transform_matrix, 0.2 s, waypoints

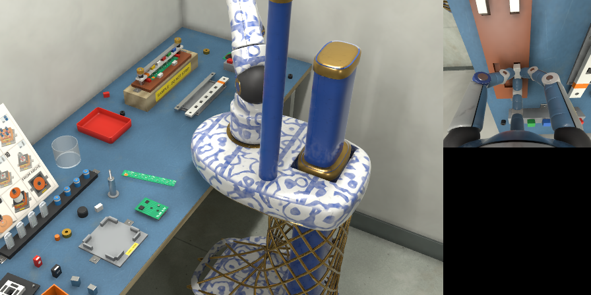R 237 -334 39, 1 4 -100, 84 -54 -1, 8, tips 0 -13 145, 11 7 146, -9 6 145. Base. Camera -530 1265 1275, 37 -67 -64, -87 -48 0
matrix: 0.539 0.842 0.006 0.237 0.842 -0.539 0.036 -0.334 0.033 -0.014 -0.999 0.039; gripper: 0.008; thumb: 0.000 -0.013 0.145; index: 0.011 0.007 0.146; middle: -0.009 0.006 0.145
base: 0.000 0.000 0.000

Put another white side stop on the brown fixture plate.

matrix: 0.546 0.838 0.007 0.237 0.837 -0.546 0.035 -0.334 0.033 -0.014 -0.999 0.033; gripper: 0.000; thumb: 0.000 -0.003 0.140; index: -0.001 -0.003 0.138; middle: 0.001 0.003 0.141
